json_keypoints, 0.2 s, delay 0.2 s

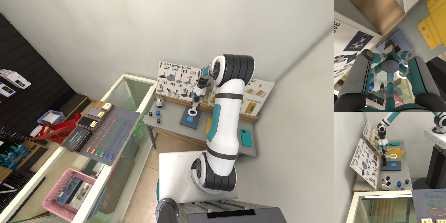R 633 -106 202, 0 -1 -100, -89 45 0, 37, tips 0 -25 146, 25 -8 146, 15 22 146, -15 21 146, -25 -8 145. Base. Camera 15 182 927, 57 -3 -82, -5 -100 0
{"arm": {"points": [633.5, -104.2, 322.4, 658.5, -118.5, 202.5, 607.9, -92.9, 202.3], "thumb": [0.0, -25.5, 146.0], "index": [25.1, -8.2, 146.3], "middle": [15.4, 22.3, 146.1], "ring": [-15.4, 21.4, 145.9], "little": [-25.0, -8.0, 145.5]}, "base": [0.0, 0.0, 0.000]}

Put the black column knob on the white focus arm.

{"arm": {"points": [633.2, -104.6, 318.0, 651.6, -115.6, 198.1, 614.4, -96.8, 197.9], "thumb": [0.0, -5.8, 135.2], "index": [-2.9, 2.1, 129.3], "middle": [0.0, -3.1, 129.2], "ring": [1.0, -2.0, 129.5], "little": [1.8, 0.0, 129.6]}, "base": [0.0, 0.1, 0.000]}
